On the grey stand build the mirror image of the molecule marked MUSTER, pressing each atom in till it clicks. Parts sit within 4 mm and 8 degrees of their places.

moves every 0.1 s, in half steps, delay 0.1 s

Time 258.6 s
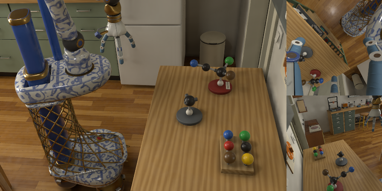C537 R461671553501600500482500598142t500418647i571541647m429541647e390603592

hold
B502497497
B508489490
B515478479
B522468469
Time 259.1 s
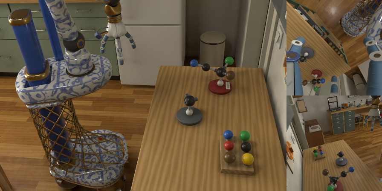C537 R462671550501600500484500599142t500418647i571541647m429541647e392603591

B527459461
B531453455
B533448450
B535446448
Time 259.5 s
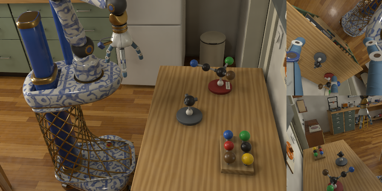C537 R469671524501600500496500600142t500418647i571541647m429541647e403603575

B534447449
B532450453
B529455458
B525463464
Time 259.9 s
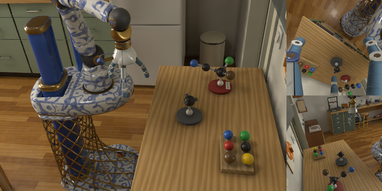C537 R473671493501600500511500599142t500418647i571541647m429541647e415603553

B519473473
B512483483
hold
hold
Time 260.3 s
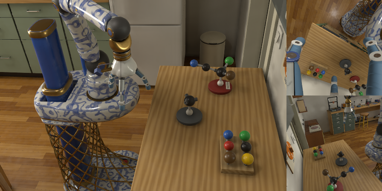C537 R473671477501600500518499598142t500418647i571541647m429541647e420603539

hold
hold
hold
hold
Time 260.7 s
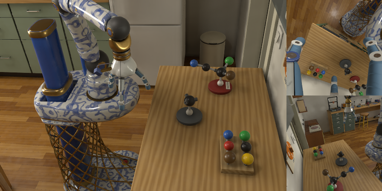C537 R473671478501600500518500598142t500418647i571541647m429541647e420603539

R504500500
R524508496498504498500t500506500i495497500m505497500
R550520491494508498500t500512500i490494500m510494500
R580532487492510496500t500511500i490494500m510494500
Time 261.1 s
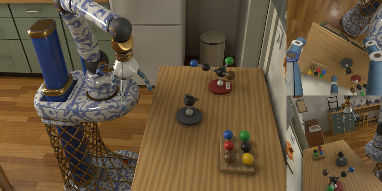C537 R476672477501600499520500598141t500421647i568539647m432539647e421603539

R600542483490514494500t500509499i491495499m509495499
R608550479488516494500t500506500i491495500m509495500
R610554481486516492500t500505500i490495500m510495500
R610556481486516490500t500506500i490494500m510494500e553526441
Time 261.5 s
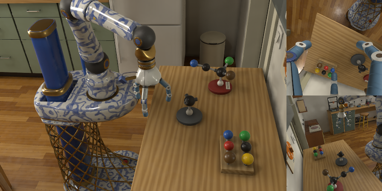C537 R497682472503600493530506595114t500434647i556532647m444532647e430606527

R608558481486516488500t500507500i490494500m510494500e559528447
R608560479484516486500t500508500i490494500m510494500e563532453
R608562481484516486500t500508500i490494500m510494500e567534459
R608562481484514484500t500508500i490494500m510494500e570536465
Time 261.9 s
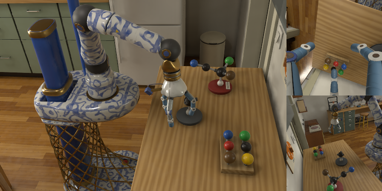C537 R520695467508598482542513590090t500442647i544525647m456525647e442612514

R606562481484514482500t500508500i490494500m510494500e566544461
R604564479484512478500t500509500i496497500m505498500e559550459
R602566479486512476500t500510500i496498500m504498500e555556459
R598564481488510474500t500512500e549560459
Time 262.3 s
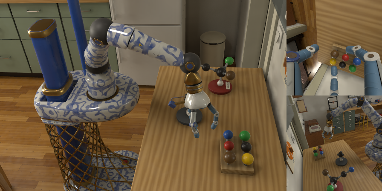C537 R542709462517594471552517584069t500452647i535520647m466520647e457622505

R588560483488506474500t500508498i486492496m514492496e542558465
R568546485490504476500t500501500i499499500m501499500e530544478
R546532489494502482500t500503500i498499500m502499500e518530486
R522514494t500501501i506503502m494503502e506516490
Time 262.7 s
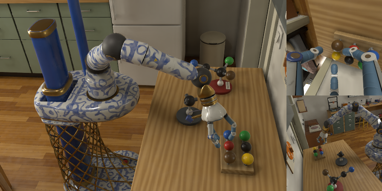C537 R560721459530588463558514580053t500460646i528516646m472516646e466634498

R506504498
Ri503502500
R498500500500500498500m499501500
hold
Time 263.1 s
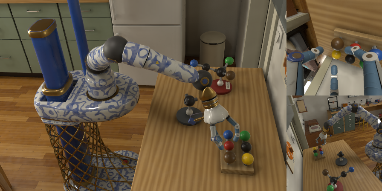C537 R561722458532587462559513580059t500462647i532518647m468518647e467636497

hold
R504520498
R510542494e512530486
R512554490498500500500e514544478
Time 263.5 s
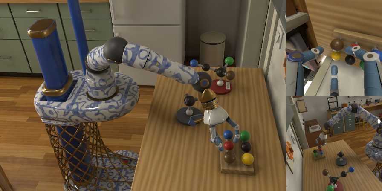C537 R562725458532587462559513580059t500462647i533519647m468519647e468637496

R514552490
R514542490
R512532490t500503500i498499500m503498500
R508524488t500505500i496498500m505497500
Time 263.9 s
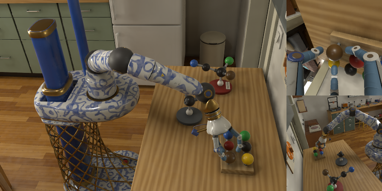C537 R565735456532587462559513580059t500462647i533519647m468519647e471646493

R506518492t500505500
R504508496t500505500i496498500m505497500
Rt500505500i496498500m505497500
Rt500505500i496498500m505497500
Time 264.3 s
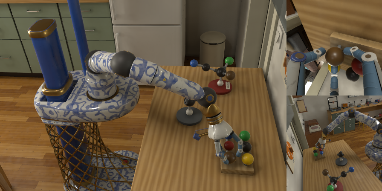C537 R566738454532586462559513580048t500468647i529517646m473516647e473649492

R500500500t500505500i496497500m505497500
R500498500t500501500i499499500m502499499
R500484500t500515494i481489492m520488490
R500468500502500498500t500529485i465480478m535479476
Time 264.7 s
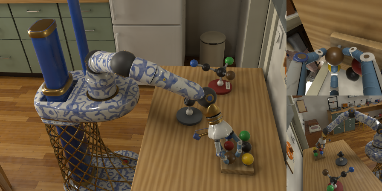C537 R566738454532586462559513580043t500471647i527516647m476514647e473649492

R498460500508504496500t500538477i456475465m543475464
R496458500516508494500
R484454504528514490500t500536478
R470452512540518483500t500535479i458475467
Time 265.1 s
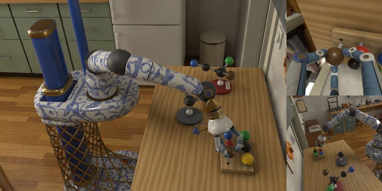C537 R565729454534588467563504578038t500474646i525515646m478513646e470647491

R450458525546520481500
R432468537546520481500
R421478549546520483500
R415484559546520485500
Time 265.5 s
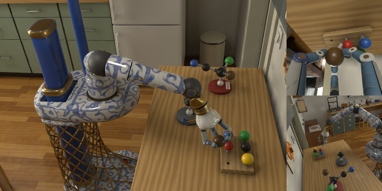C537 R554721461544589489572472564038t500474645i525515646m478514646e453643487

R415492571544518485500
R419498581544518485500
R423502589544518487500
R429506593542518489500
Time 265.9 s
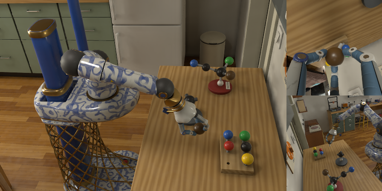C537 R537718478554583509575447541038t500474645i525515646m478514646e430641486

R435508595542518489500
R439510595544518489500
R445512593544520491500
R451512587540520493500
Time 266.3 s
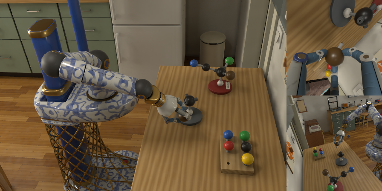C537 R525719498564573524573432512038t500474645i525515646m478514646e412642489

R463510568532514496500
R477506546522510496500
R488504524512506498500
R496502510
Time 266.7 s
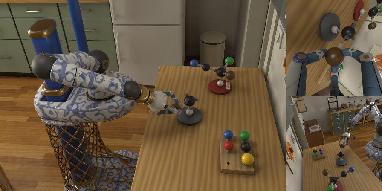C537 R519720512570565530570429491038t500474645i525515646m478514646e402645491

hold
hold
R506496504496500504500
R510492506492500506500
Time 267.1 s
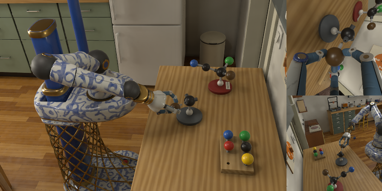C537 R519720512570565530570429490038t500474645i525515646m478514646e401645491

R514490508490500508500
R512490508492500506500
R510494508494502504500
R508496508496502502500
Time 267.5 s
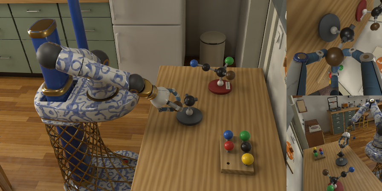C537 R521718514566570526574433494038t500474645i525515646m478514646e408636494

R508500508
R508502508
R508504508
R508504510
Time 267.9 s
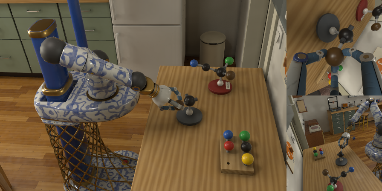C537 R523719515566571525574433494038t500474645i525515646m478514646e412633496

R508504510
R510504512
R510504510
R512506512
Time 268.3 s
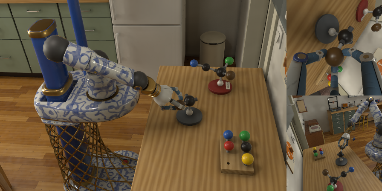C537 R524720517566571525574434494038t500473645i525515646m478513646e415631496

R512506512
R510504510500500500500
R506502506
R502500502
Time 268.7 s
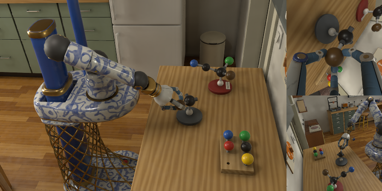C537 R525720517565572525575434495038t500473645i524515645m477513646e417630496

R498498498
R498496498
R498494498
hold
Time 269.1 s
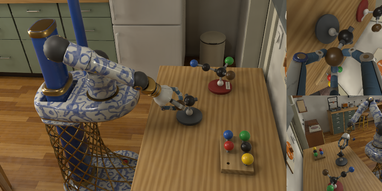C537 R524720517565571525575434495038t500473646i524515645m477513646e415631496

hold
R500498500t500520492i476486488m525486487
R500500502t500501500i499500500m501500500
R500500502500500500500t500499500i501500500m499500500
Rt500499500i501501500m499501500
Rt500499500i501500500m499500500
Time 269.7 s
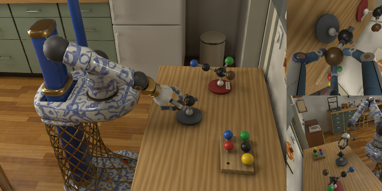C537 R524720517566571525574433495043t500470646i527516646m475514647e415631496

Rt500499500i501500500m499501500
R498498500t500498499i501501499
R484482494t500493499i506503500m493505499
R472464486496500504500t500497500i503501501m496502500
R482454478482498518500i501500501m497502500
R508454470468494530500t500501501
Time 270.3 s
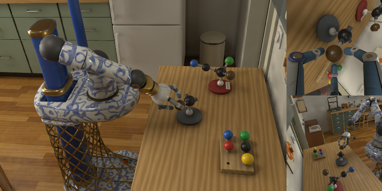C537 R521716515565572524575434495054t500465646i530518646m471517646e410630498

R545460457462490532500
R571464441462486530500
R589472427466482522500
R595478419472480512500
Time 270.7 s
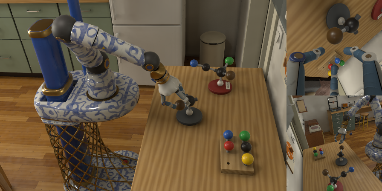C537 R527708505545589508588454515052t500466646i529517646m470517646e427617507

R593486409478478502500
R593494405484478494500
R591504403488478486500
R589516407492478480500
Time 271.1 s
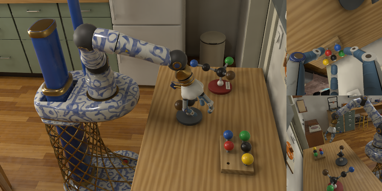C537 R546705486540592501586462535052t500466647i529517646m470517646e444626498

R587536415494476472500
R583554427496474464500
R567568449497474458500
R550572469499478456500
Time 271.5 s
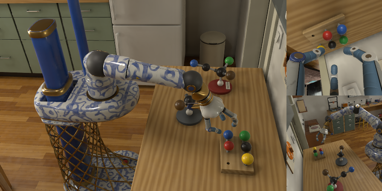C537 R565712468555583506570450551052t500466647i529517646m470517646e453647485

R532560484500484462500e484592466
R520542494500488472500e488564480
R508524500500494484500e492534490
Re494514496
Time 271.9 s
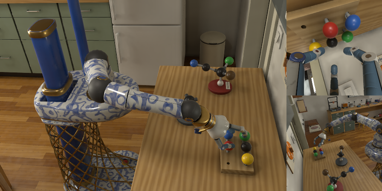C537 R573723464574566514548435559052t500466647i529517646m470517646e451667478

hold
hold
hold
hold
R510520502e514504502
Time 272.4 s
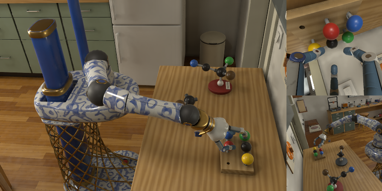C537 R573724464575564514546434559052t500466647i529517646m470517646e450668477

R522538504e530512504
R530546504e536512508
R532544504e542512509
R530534504e538510510
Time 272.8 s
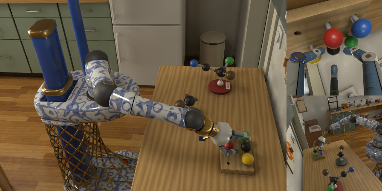C537 R578732464575564514546434559052t500466647i529517646m470517646e455670478

R526526506t500503500i498499500m502499500e532506510
R520518504t500505500i496498500m504498500e524506508
R516512504e516508506
Rt500505500i496498500m504498500e506502504
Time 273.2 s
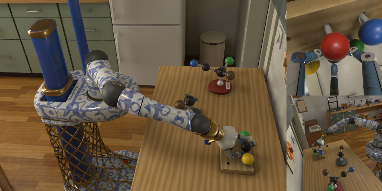C537 R583737465575564514546434559047t500469646i527516646m472516646e462672479

R502502500t500505500i496498500m504498500
R500498500t500505500m504498500
Rt500505500i496498500m504498500
Rt500506498i493496497m508495497
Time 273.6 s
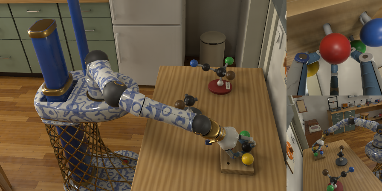C537 R584738465575565514546434559039t500474647i524514646m476514647e463673480

Rt500520490i475485486m525485486
R500492500t500532480i461477470m539477470
R500476500t500536477i458476465m542476465
R500462500504498502500t500534478
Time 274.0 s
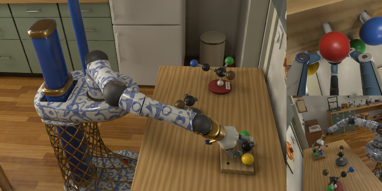C537 R584737465575565514546434559034t500477646i522513646m478513646e463673480

R502452500508496510500
R502442506512492520500
R500430520518490532500
R493428542519488540500
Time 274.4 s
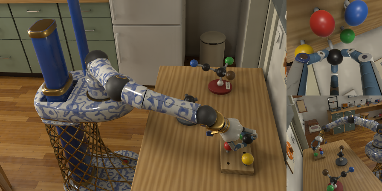C537 R584726466567570522550434556033t500478645i522513645m478513645e466668482

R487434568515488546500
R481446586507492548500
R479456596501496548500
R477464602497498548500
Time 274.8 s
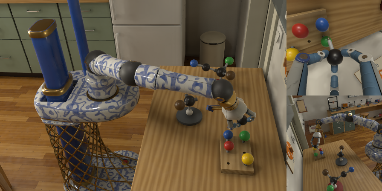C537 R580714481540586533566448555033t500478645i522513645m478513645e480659492

R475472604491502548500
R473478604487506548500
R471482604485510546500
R471490602481514544500
